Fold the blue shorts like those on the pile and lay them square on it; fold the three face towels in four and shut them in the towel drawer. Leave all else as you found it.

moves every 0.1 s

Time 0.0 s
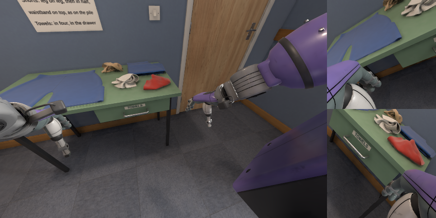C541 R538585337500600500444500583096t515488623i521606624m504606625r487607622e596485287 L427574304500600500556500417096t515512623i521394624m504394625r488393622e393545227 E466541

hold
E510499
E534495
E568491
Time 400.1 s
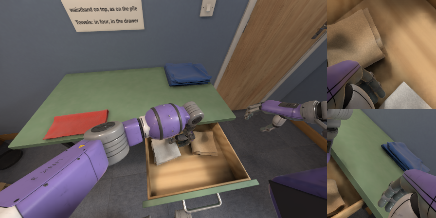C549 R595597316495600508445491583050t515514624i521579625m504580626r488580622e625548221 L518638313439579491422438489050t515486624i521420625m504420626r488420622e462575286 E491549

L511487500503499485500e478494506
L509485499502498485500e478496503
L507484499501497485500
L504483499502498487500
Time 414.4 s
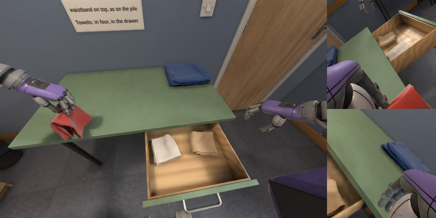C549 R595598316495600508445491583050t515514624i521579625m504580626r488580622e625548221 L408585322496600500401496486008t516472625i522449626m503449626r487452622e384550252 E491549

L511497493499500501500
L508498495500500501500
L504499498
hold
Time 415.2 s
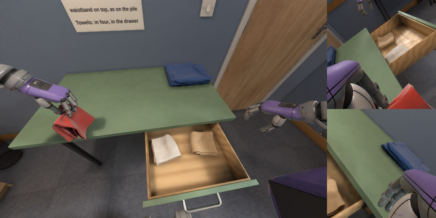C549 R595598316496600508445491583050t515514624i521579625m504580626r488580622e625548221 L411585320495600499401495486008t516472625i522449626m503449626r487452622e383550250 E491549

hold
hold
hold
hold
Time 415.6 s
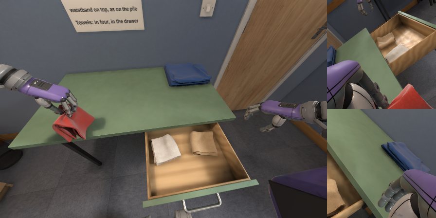C549 R595598316496600508445491583050t515514624i521579625m504580626r488580622e625548221 L411585320495600499401495486008t516472625i522449626m503449626r487452622e383550250 E491549

hold
hold
hold
hold
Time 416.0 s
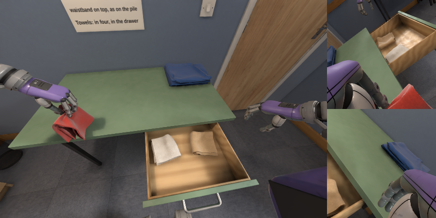C549 R595598316496600508445491583050t515514624i521579625m504580626r488580622e625548221 L411585320495600499401495486008t516472625i522449626m503449626r487452622e383550250 E491549

hold
hold
hold
hold
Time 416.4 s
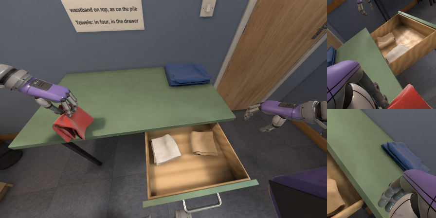C549 R595598316496600508445491583050t515514624i521579625m504580626r488580622e625548221 L411585320495600499401495486008t516472625i522449626m503449626r487452622e383550250 E491549

hold
hold
hold
hold
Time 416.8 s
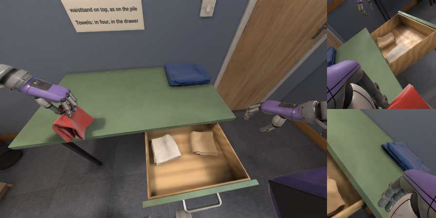C549 R595598316496600508445491583050t515514624i521579625m504580626r488580622e625548221 L411585320495600499401495486008t516472625i522449626m503449626r487452622e383550250 E491549

hold
hold
hold
hold
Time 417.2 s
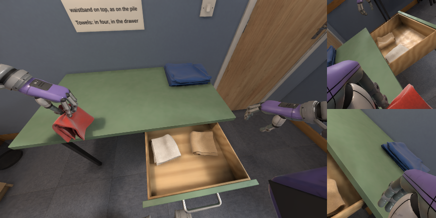C549 R595598316496600508445491583050t515514624i521579625m504580626r488580622e625548221 L411585320495600499401495486008t516472625i522449626m503449626r487452622e383550250 E491549

hold
hold
hold
L504500497500500501500
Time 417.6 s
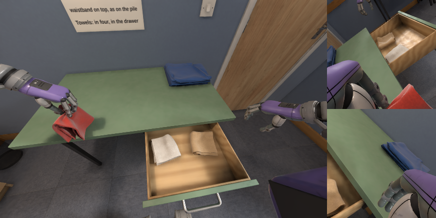C549 R595598316496600508445491583050t515514624i521579625m504580626r488580622e625548221 L411585320495600499401495486008t516472625i522449626m503449626r487452622e383550250 E491549

L509500493
L513500490
L517501488500500501500
L519501486
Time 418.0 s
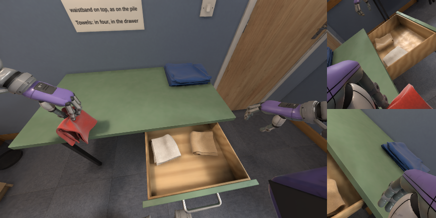C549 R595598316496600508445491583050t515514624i521579625m504580626r488580622e625548221 L417585316493600500401493486008t516472625i522449626m503449626r487452622e382549247 E491549

L519502486499500501500
L519502486499500501500
L519503486500500501500
L518503486500500501500
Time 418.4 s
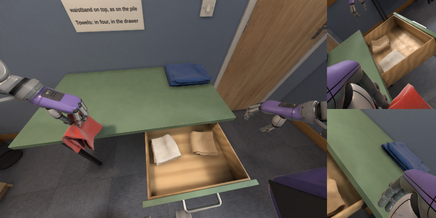C549 R595598316496600508445491583050t515514624i521579625m504580626r488580622e625548221 L425586309491600499401491486008t516472625i522450626m503450626r487452622e380549243 E491549

L519503487499500502500
L519504486
L519505486500500501500
L518505486500500502500
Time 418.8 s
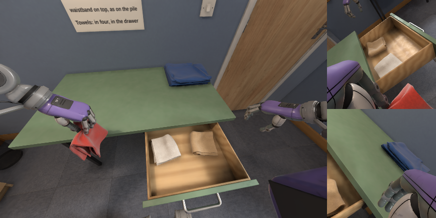C549 R595598316496600508445491583050t515514624i521579625m504580626r488580622e625548221 L434588303488599499402488486008t516472625i522450626m503450626r487452622e380550241 E491549

L518504487
L519505487499500502500
L519506486499500502500e501499503
L519506487500500502500
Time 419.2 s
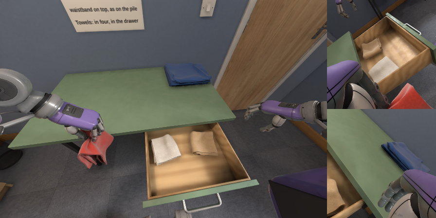C549 R595597316496600508445491583050t515514624i521579625m504580626r488580622e625547221 L442590297485599498402485486008t516472625i522450626m503450626r487453622e380550241 E491549

L518505487500500502500
L518506486499500502500
L517508486499500502500
L516509486500500502500
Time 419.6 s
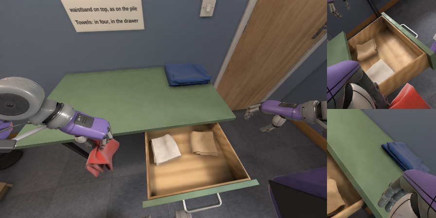C549 R595597316496600508445491583050t515514624i521579625m504580626r488580622e625548221 L449593291482598497403482486008t516473625i522450625m503450625r487453622e381551242 E491549

L517510486500501502500
L516511486499501502500
L515511487499500503500
L516512488500500503500
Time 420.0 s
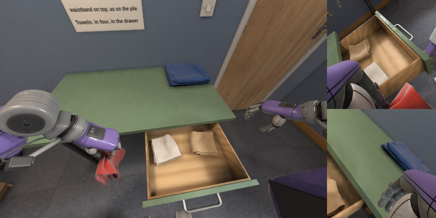C549 R595597316496600508445491583050t515514624i521579625m504580626r488580622e625548221 L456598285478597497403478486008t516473625i522450625m504450625r487453622e382555245 E491549

L516513488500500503500
L517514489499500503500
L516514491499500503500
L517515492500500504500
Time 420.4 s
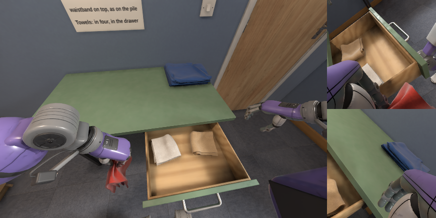C549 R595597316496600508445491583050t515514624i521579625m504580626r488580622e625548221 L463604281473596496405473486008t516473625i522450625m504450625r487453621e386561249 E491549

L517515493500500505500
L517516495499500506500
L515516497499500506500
L509510498
